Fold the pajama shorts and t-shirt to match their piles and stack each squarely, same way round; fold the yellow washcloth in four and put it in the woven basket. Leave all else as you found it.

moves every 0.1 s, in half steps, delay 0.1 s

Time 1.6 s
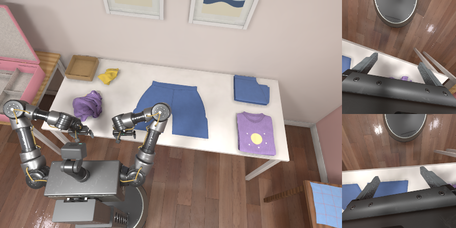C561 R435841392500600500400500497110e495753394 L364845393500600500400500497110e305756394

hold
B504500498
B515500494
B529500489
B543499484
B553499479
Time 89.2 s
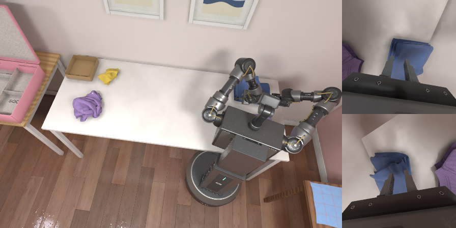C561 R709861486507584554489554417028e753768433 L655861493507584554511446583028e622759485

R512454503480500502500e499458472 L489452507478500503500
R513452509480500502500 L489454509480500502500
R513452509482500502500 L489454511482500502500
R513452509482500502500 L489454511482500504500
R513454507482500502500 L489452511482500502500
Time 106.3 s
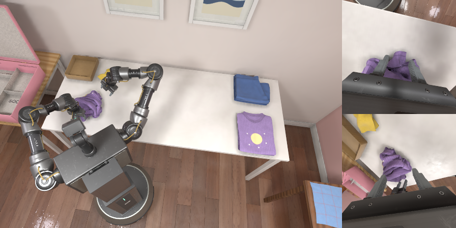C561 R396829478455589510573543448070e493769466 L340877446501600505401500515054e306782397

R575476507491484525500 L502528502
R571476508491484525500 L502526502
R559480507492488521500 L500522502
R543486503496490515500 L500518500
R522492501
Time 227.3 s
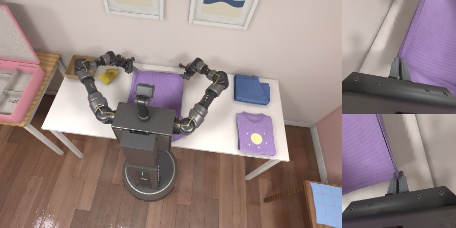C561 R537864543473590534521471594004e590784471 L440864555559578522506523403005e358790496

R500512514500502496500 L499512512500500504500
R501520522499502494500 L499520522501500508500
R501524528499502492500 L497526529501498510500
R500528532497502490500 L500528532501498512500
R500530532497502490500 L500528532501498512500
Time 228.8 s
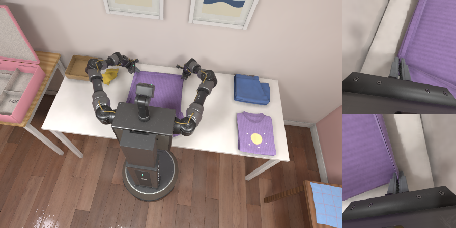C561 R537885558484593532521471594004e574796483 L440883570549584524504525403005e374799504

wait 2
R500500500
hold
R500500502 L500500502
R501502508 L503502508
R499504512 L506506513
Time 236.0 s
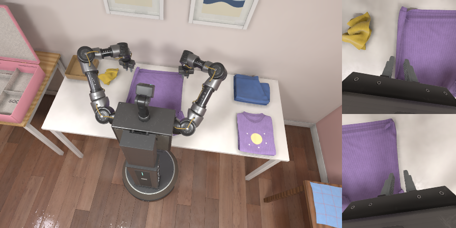C561 R538835517502599514600497505026e578754464 L429836531502599514596502471027e376755490

B493500475
L504498498 B491500468
B489500462
R502500498 L502500500 B487501456
R502500498 B485501450
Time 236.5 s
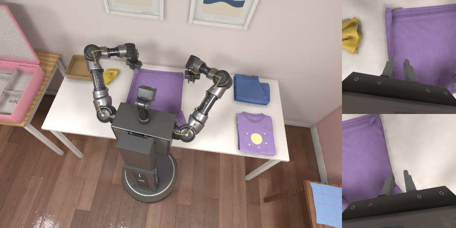C561 R552835502504599513600497492026e586754444 L446836530503599513591502459027e389755495

B483501445
L502498498 B481501440
B480501434
R500498498 B479501429
B478502426
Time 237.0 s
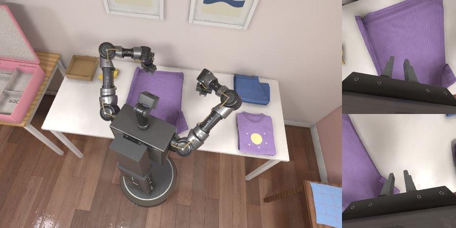C561 R572835474506599512596497473026e592754415 L473836523506599512581502441027e407755500

L502500500 B476502423
R500500498 B475502420
B475502419
B474502415
B474502414
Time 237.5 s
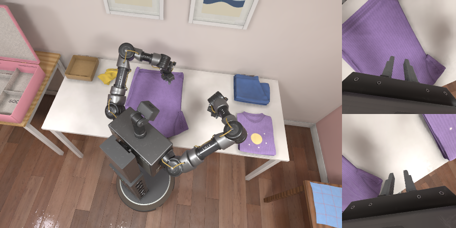C561 R588836428510599510584497446026e591754366 L508836503509599510560503420027e438755501

R500498498 B474502414
B473502413
B474502414
B474502414
B475502416
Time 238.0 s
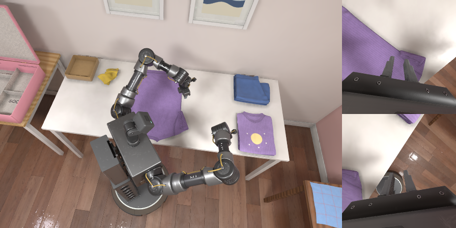C561 R590835374512599507563498422026e573754315 L538836471512599507532503405027e471755491

B475502418
B476502421
B477502425
B478502428
B480502434
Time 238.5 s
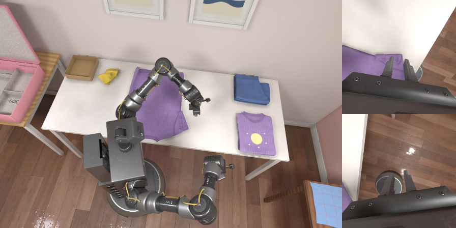C561 R577835327514599503537498407026e543754274 L555836435513599503503503400027e497755473

R500500502 L498500502 B481502438
B482501443
R500500502 B484501449
B486501454
L500500502 B488501459
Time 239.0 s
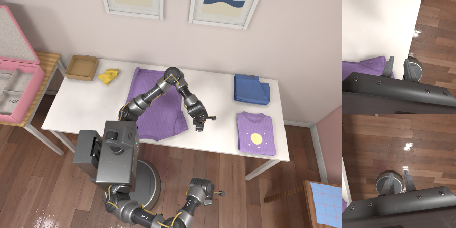C561 R559835296514599500517498401026e513754251 L560836406514599500482503402027e512755455

R500500502 B490501466
R500500502 B492501472
L500500502 B494501480
R502500504 B496501487
L500500504 B498501494
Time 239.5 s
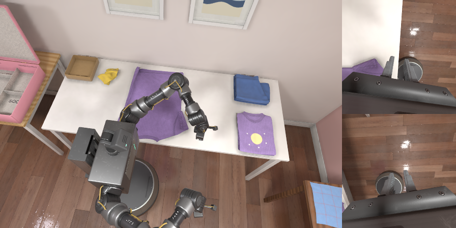C561 R548835282514599498506498400026e494754242 L561836391514599499471503404027e519755443

B494501498
B482501499
B467501501
B455500506
B446500507
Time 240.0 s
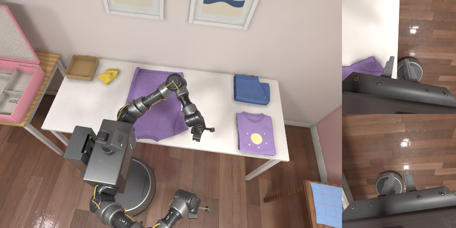C561 R536836282513599498505498400026e481754243 L550836391513599499470503405027e508755444

B441500505
B439500504
L502502498 B444500505
B452499504
B464499504
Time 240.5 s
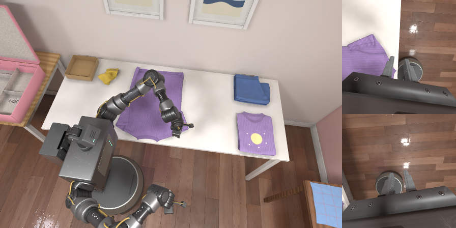C561 R508835287514599498505497400026e457754247 L522836396514599498471503404027e483755448

B478499503
B492499502
B499499506
B501499514
B500499525
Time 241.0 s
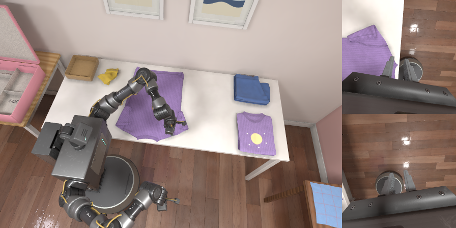C561 R502836291514599499507498400026e449754249 L514836400514599499473503404027e471755451

R496496504 L495498505 B500499535
R497496506 B500499545
L500500504 B500499553
R502502502 B500499562
L500500502 B500499569
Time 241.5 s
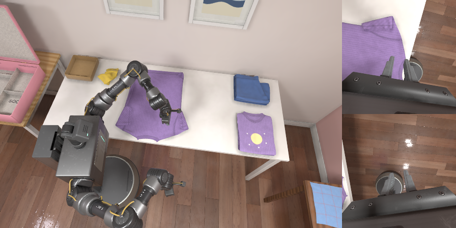C561 R511835313514599501523497403026e463754261 L505836422514599501488503401027e457755464

R498498502 B500499574
B500499578
B500499581
R500500500 L498500500 B500499583
B500499582
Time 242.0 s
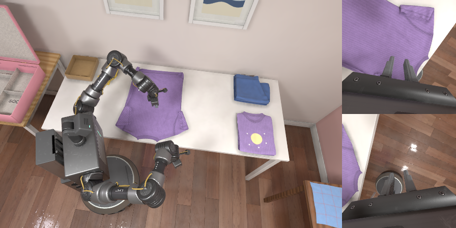C561 R518835354513599504549497413026e486754290 L482836457513599505516503401027e425755484

B500499581
B500499580
B501499578
B501499572
B500499567
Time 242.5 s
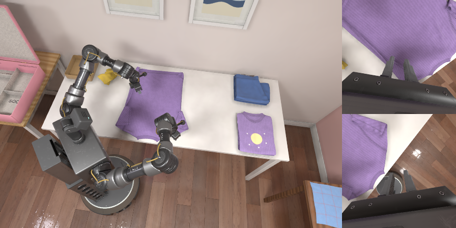C561 R513835396511599508572497431026e501754327 L448836485511599508544502410027e385755494

B500499559
L502498498 B501499552
L502498498 B501499543
R504500498 B500499535
L502500498 B500499525
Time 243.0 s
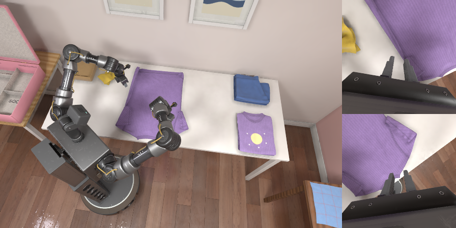C561 R503835423510599510584497446026e505754355 L422836497509599510561502421027e357755494

B500499515
R502500496 L504498498 B503499506
B513499501
B528499500
B542500506
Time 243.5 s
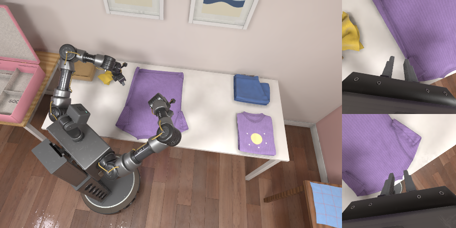C561 R503835427510599511586497448026e506754361 L420835500509599511563502422027e353755495

B550500510
B549500509
B540500508
B524501508
hold
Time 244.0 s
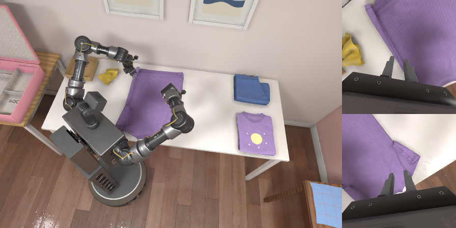C561 R520836448509599510586498449026e523754380 L437837520508599510564503423027e369755513

hold
hold
hold
hold
hold
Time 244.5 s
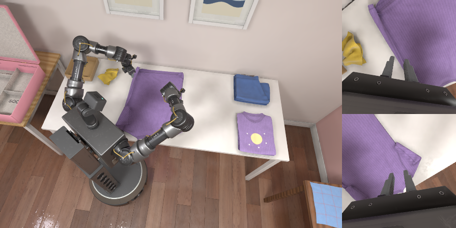C561 R518835448509599511587497450026e523754381 L434836519509599511564502423027e368755513

hold
hold
hold
hold
R488506499500498500500 L501506508502498500518 B500500500
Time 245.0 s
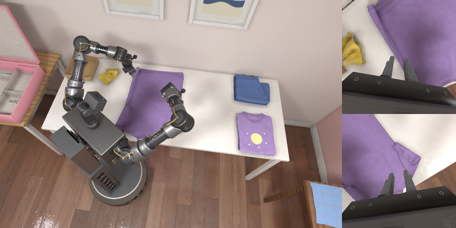C561 R518835448509599511586497450026e523754381 L435836519509599511564503423027e368755513

R470510500498496500500 L500510516502494500500
R450516500498494502500 L499516526504490498500
R438522501498494502500 L498522534504486496500
R432526500498492502500 L499526538505486495500
R430526500498492502500 L500526538506486497500
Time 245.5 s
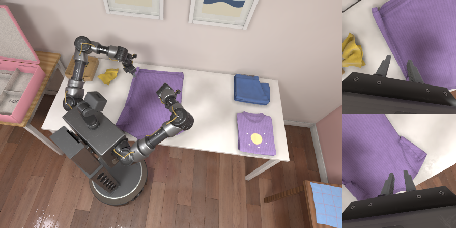C561 R508839448508599510588498453026e522755384 L435840525510599514570503428045e368757514

R429526498496492504500 L501524540508486497500
R429524498496492504500 L501524540508484497500
R431524498496490502500 L499524538506484497500
R430526500498490502500 L499524538506486497500
R430526500498492502500e478504539 L499524538505486495500
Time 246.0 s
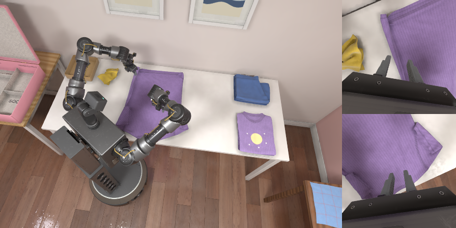C561 R491845448505600508592498460026e519757392 L435846534510598520578505438045e369762517

R430526500498492504500e474504539 L500524538505486495500
R431524498498492504500 L500524538506486497500
R429526498496492504500 L500524538508484497500
R431524498496492502500 L500524538508484497500
R430526500498492502500 L499524538505486495500
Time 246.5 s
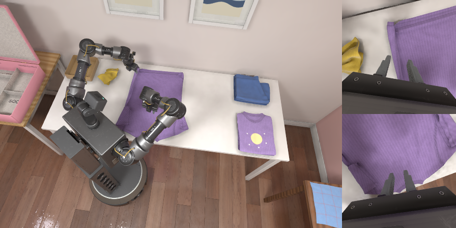C561 R473852448502600506594500466026e513759402 L435852544510596526586505449045e370767519

R431526498498490502500 L499528538505486495500
R433530496498490502500 L500530538505484495500
R433532496496490502500 L503532540505482495500
R435534496496490500500 L503534540505482495500
R435532494498490500500 L501534540505480493500
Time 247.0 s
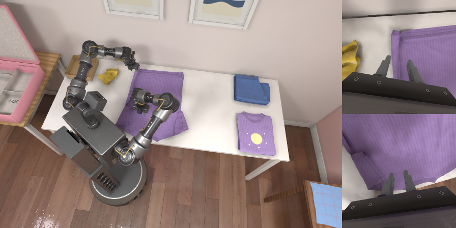C561 R457859447500600504597501474026e505763414 L435859554509595531592504461045e372773521

R435534494498490500500 L501534540505480493500
R435534494498492500500 L501534540505480493500
R435534494496490500500 L501534540505482495500e509540509
R435534494496490500500 L501536540505482495500
R437532495498490500500 L500534538505482493500
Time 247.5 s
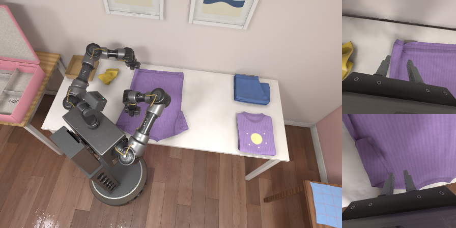C561 R439869446500600501599500483026e490771427 L435869565508593537598500479045e376784524

R447526494498492500500e453514528 L502528530505486493500
R463518494 L501518522504490496500
R481510496 L499510510502494500500
R494504499500498500500 L502502504502498500500
hold
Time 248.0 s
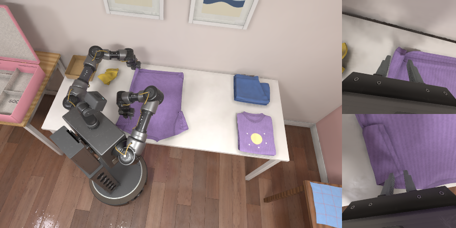C561 R430873445500600500599500487026e482773432 L435873570507592540599498487045e377788524

hold
hold
R498506498 L500504496500500500482
R496514498 L501512494
R492522497 L501520492
